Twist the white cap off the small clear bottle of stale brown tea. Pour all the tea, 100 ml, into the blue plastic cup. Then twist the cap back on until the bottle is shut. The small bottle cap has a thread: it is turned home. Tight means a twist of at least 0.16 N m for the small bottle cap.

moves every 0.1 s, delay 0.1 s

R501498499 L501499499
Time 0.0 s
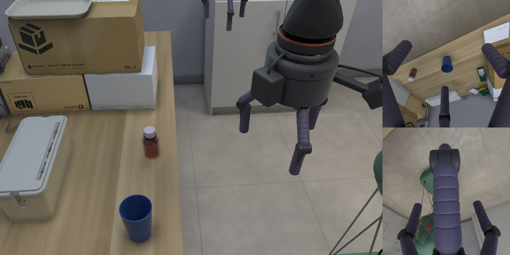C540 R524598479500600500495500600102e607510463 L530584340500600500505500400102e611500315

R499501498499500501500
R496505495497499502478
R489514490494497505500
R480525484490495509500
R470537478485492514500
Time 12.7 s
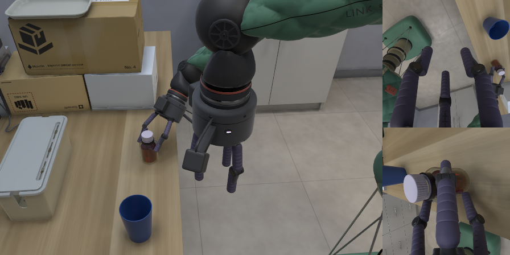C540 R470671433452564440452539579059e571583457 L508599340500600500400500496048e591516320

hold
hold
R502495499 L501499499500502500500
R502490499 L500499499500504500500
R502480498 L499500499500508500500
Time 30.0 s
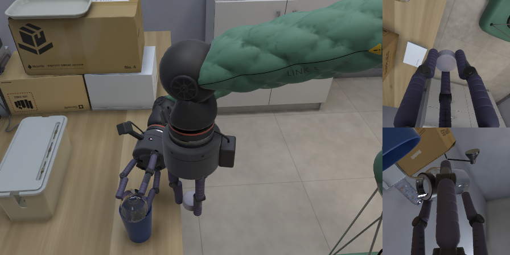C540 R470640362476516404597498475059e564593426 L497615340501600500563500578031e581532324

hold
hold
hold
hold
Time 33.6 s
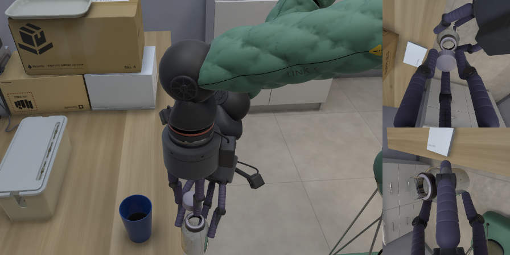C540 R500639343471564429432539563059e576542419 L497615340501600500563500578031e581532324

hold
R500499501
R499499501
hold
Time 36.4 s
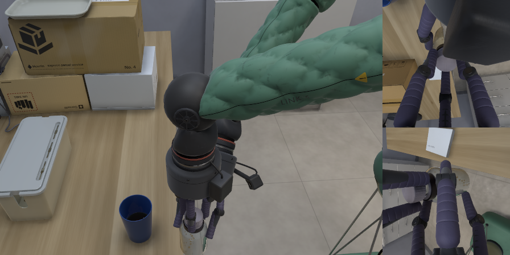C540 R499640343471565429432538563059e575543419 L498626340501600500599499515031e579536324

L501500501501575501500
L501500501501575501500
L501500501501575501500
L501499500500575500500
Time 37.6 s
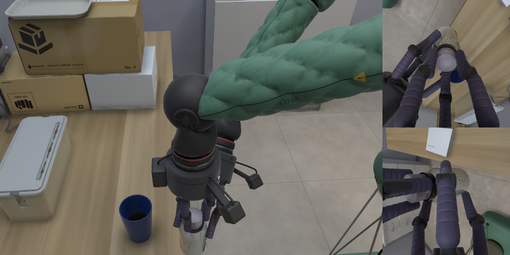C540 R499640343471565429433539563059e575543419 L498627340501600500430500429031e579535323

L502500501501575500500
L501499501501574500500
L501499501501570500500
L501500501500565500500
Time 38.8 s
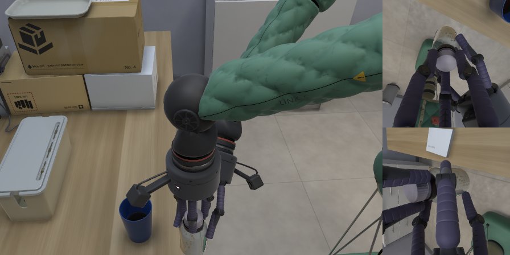C540 R499640343471564429433539563059e575543419 L498627340501600500419500559031e579535323

hold
hold
hold
L501499501500501500519
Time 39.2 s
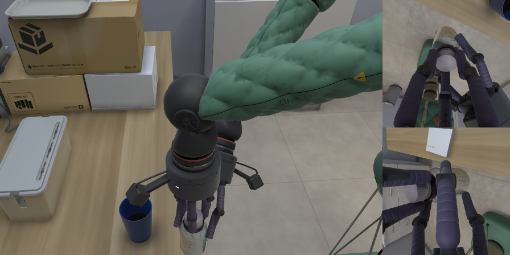C540 R499640343471565429433538563059e575543419 L498627340501600500420501560031e579535323

hold
hold
hold
hold
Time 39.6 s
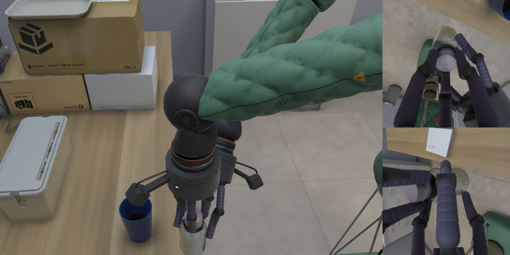C540 R499640343471564429432538563059e575543419 L498627340501600500420501560037e579535323

hold
L502498500
L502498500
L502495500
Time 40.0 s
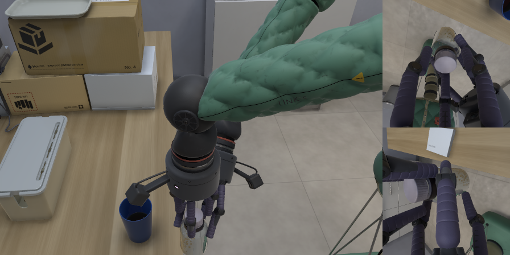C540 R499640343471564429432538562059e575543419 L498627340501600500420500560049e579535323

L502491500
L503481500
L505470500
R501499504 L511456500
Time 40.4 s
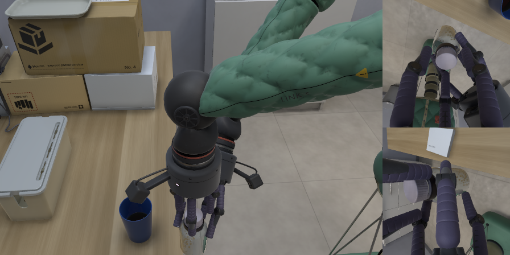C540 R499640343471564429432538563059e575543419 L499622340501600500420501560050e580533323

R499500510500501500500 L520446500
R494502523500502500500 L529441500500500500540
R489505538500504500500 L536443500500500500540
R482509554500505501500 L536451500500500500540
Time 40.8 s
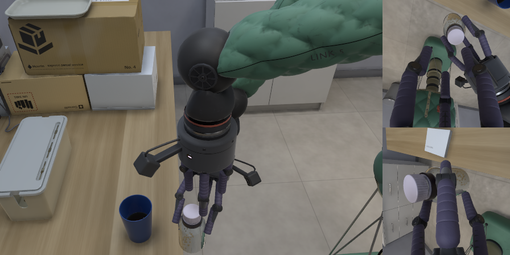C540 R498641348470564430433538564059e575543422 L505607339500600500420500560054e588521321

R478512567500506501500 L530463500500500500540
R475514576500507500500 L521476500500500499534
R473514581500507500500 L512487500
R473515583500508500500
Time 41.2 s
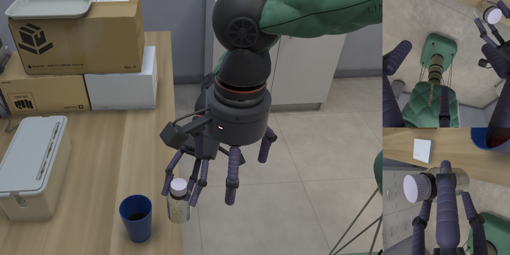C540 R491645370465564432438538568059e574547433 L513598339500600500420500560102e595513319

R473515583500508500500
R473514583500508500500
R473514583501508500500
R473514583501508500500 L501498500
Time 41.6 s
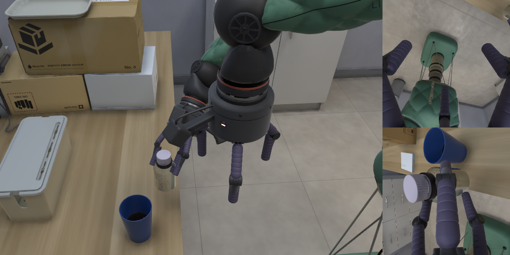C540 R481650399459564435444539574059e573553445 L513597339501600500420501560102e596513319

R473514583501508500500
R474516579500508500500
R476518572500507500500
R481524559500506501500
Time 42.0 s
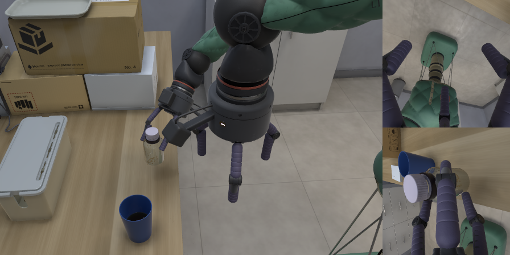C540 R473656424454564438450539577059e573563455 L513597339501600500420501560102e595513319

R487529543
R493533527
R497532514
R499528506
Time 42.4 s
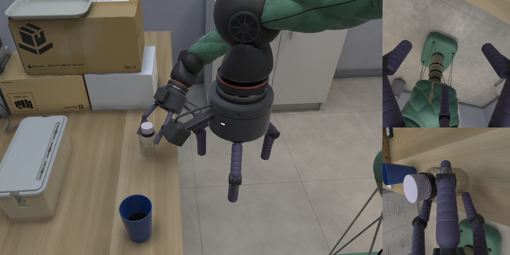C540 R471665432453564440452538579059e572576458 L513597339501600500420501560102e595513319

R500521501500501500500
R501513500
R501507499
R501503499
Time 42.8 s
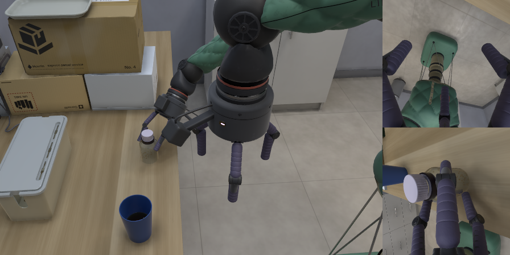C540 R470671433452564440452539579059e571582457 L513597339501600500420501560102e595513319

hold
R502500499
hold
hold
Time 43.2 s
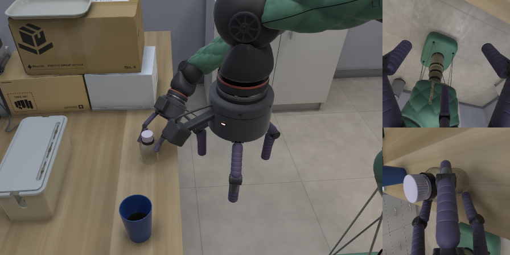C540 R470671433452564440452538579059e571583457 L513597339501600500420501560102e595513319

hold
hold
L501499499
hold
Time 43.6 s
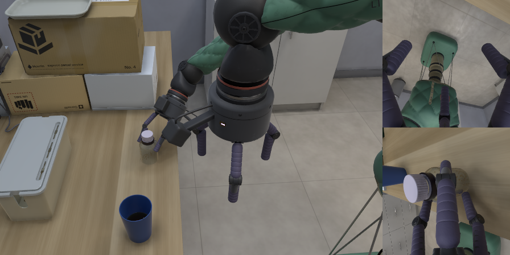C540 R470671433452564440452538579059e571583457 L513597339501600500420501560102e595513319

hold
R502500499500500500519
hold
hold
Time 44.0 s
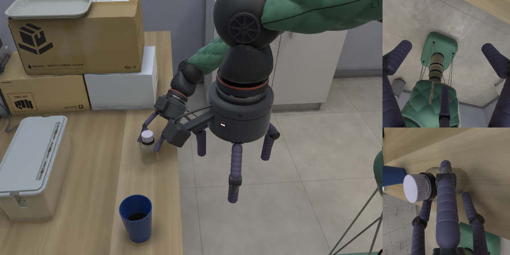C540 R470672433452564440452539579061e571583457 L513597339501600500420501560102e595513319

hold
hold
hold
R503496501
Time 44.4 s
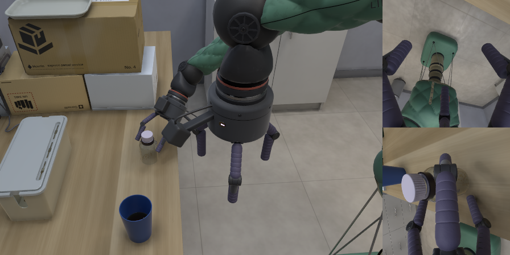C540 R470672433452564440452539579078e571583457 L513597339501600500420501560102e595513319

R505493503
R508486508
R513478514
R516467519501500500524
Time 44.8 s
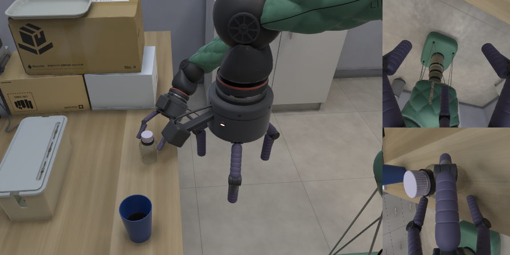C540 R473668436452564440452538579078e572579459 L513597339501600500420501560102e595513319

R519459523
R520452522
R519447521
R516450517
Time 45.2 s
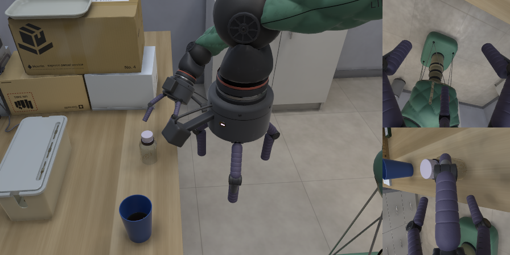C540 R478656442452564441453538580084e577564465 L513597339501600500420501560102e595513319

R512459513
R508472508
R505484504
hold
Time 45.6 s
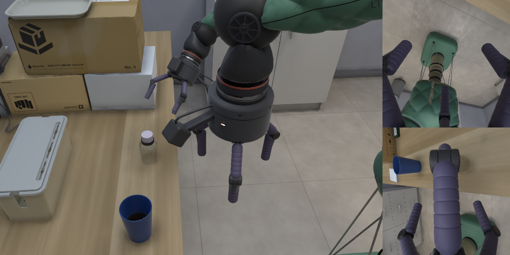C540 R481646446452565441453538579102e580556467 L513597339501600500420501560102e595513319

hold
hold
hold
hold
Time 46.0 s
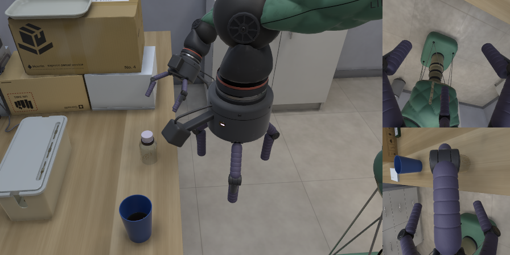C540 R481646446452565440452538579102e580555467 L513597339501600500420501560102e595513319

hold
R501497498
hold
hold
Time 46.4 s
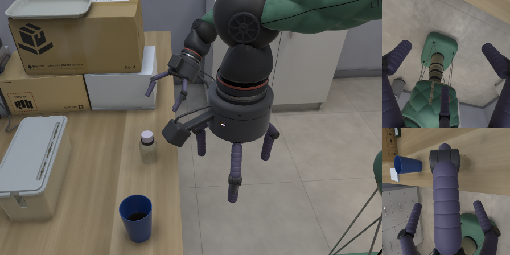C540 R481646446452564440452538579102e580555467 L513597339501600500420501560102e595513319

hold
hold
hold
hold
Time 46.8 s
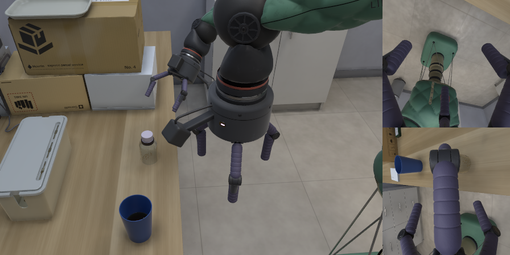C540 R481646446452564440452538579102e580555467 L513597339501600500420501560102e595513319

hold
hold
hold
hold
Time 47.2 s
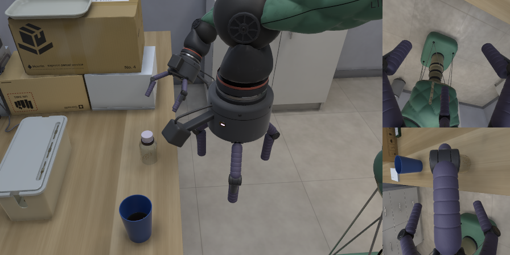C540 R481646446452564440452538579102e580555467 L513597339501600500420501560102e595513319

hold
hold
hold
hold
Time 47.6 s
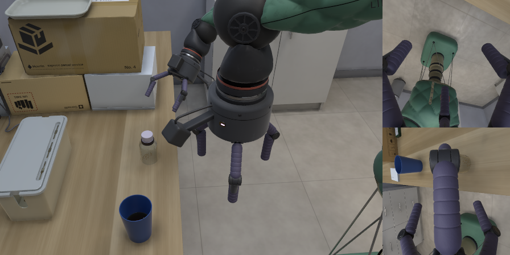C540 R481646446452564440452538579102e580555467 L513597339501600500420501560102e595513319

done
